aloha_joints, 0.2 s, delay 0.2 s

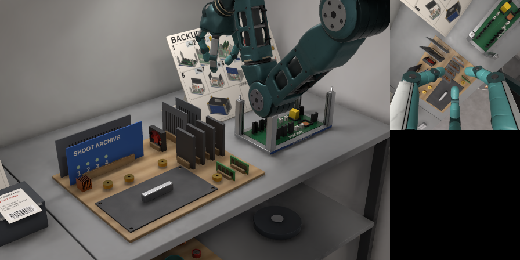R joints 37 35 126 9 -113 169, 442 -264 280, 10 -14 -99, -93 34 -14, 46, tips 0 -32 152, 27 16 153, -27 16 152. Torso joints 686. Base. Camera -21 1080 816, 32 -83 -46, -93 -36 -1
[0.652, 0.611, 2.200, 0.163, -1.969, 2.947, 0.31, 0.000, -0.032, 0.152, 0.027, 0.016, 0.153, -0.027, 0.016, 0.152, 0.686, 0.000, 0.000, 0.000]

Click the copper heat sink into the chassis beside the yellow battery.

[0.413, 0.594, 2.181, 0.155, -1.967, 2.953, 0.31, 0.000, -0.032, 0.152, 0.027, 0.016, 0.152, -0.027, 0.016, 0.152, 0.686, 0.000, 0.000, 0.000]
